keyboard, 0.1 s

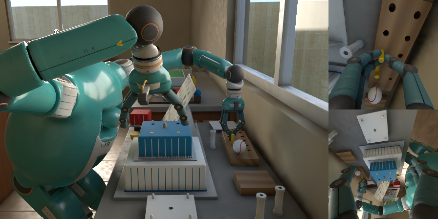R -28 202 668, 4 91 42, -100 0 10, 126, tips 0 -72 145, 12 71 147, -12 71 147. L 271 402 1144, 0 100 0, 100 0 10, 3, tips 0 10 146, 12 -12 147, -12 -8 148. Base. Camera 474, 0 26 97, 100 2 0

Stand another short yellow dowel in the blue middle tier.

L> r1 x3 thumb 0 -3 -1 index 0 2 -1 middle 0 1 -1
